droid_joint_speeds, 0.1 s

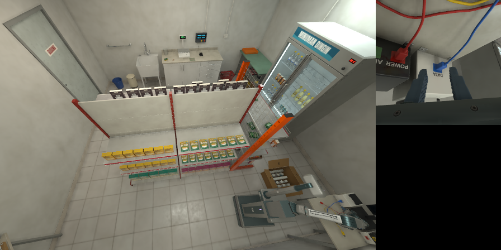R joints 25 42 16 85 44 42 -94, 726 -34 99, 45 52 -73, -75 66 1, 34. Torso joints 465. Base. Camera -1114 7 1804, 4 57 -82, 100 -4 2

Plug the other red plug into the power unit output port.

[0.06, 0.23, 0.10, -0.46, -0.46, 0.90, -0.48, 0.69, -0.001, 0.000, 0.000, 0.00]
